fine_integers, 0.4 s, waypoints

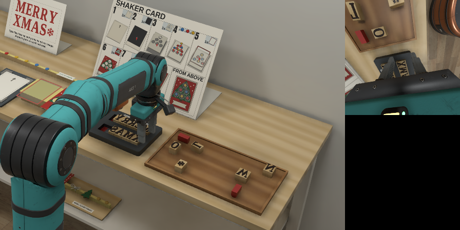R 672 173 875, 0 1 -100, -99 -10 0, 45. Camera -375 -634 1923, 66 46 -59, 59 -81 4
67166,17259,87461,-23249,21015,110,4482

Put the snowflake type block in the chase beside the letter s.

66967,5797,86332,-23281,21065,31,4482
